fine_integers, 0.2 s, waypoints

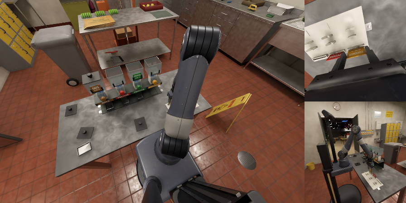R 368 -218 69, 4 0 -100, -1 100 0, 60. Base. Head -24 56. Camera 6 124 751, 51 -22 -83, -40 -92 0
36756,-21767,6921,-217,31064,-24,5967,0,0,0,-4106,9806

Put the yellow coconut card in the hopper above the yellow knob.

37708,-21215,11084,-214,31112,158,5787,6,1,0,-4096,9804
